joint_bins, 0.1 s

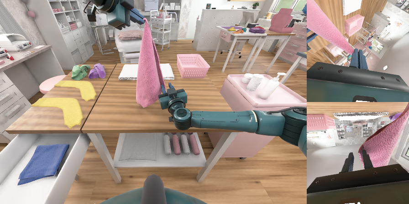R joints 73 32 -98 104 155 65 -87, 606 -61 962, 98 19 0, -19 97 -18, 26. L joints 132 30 -117 83 113 -28 -56, 630 47 1227, 70 -57 -44, 54 2 84, 2. Torso joints 343. Base. Head 0 40. Camera 114 0 1281, 77 0 -64, 0 -100 0

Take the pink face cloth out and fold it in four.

128 128 128 128 128 128 128 1 128 128 128 128 128 128 128 1 128 128 128 128 128 128
